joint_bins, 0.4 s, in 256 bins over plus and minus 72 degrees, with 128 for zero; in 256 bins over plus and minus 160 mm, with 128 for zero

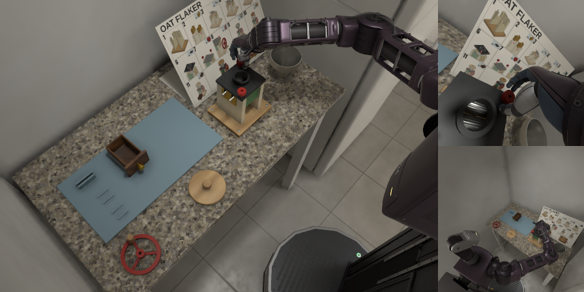R joints 68 45 -71 82 40 -74 67, 615 -277 177, 0 0 -100, 88 -48 0, 37, tips 13 15 105, 20 64 105, 5 64 105, -8 34 53, -18 33 47. Torso joints 794. Base. Camera 296 438 1001, 24 -44 -87, -87 -49 0

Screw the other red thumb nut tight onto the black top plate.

127 136 129 128 145 152 88 116 128 128 128 128 128 128 128 128 128 128 128 128 129 127 129 128 128 128 128
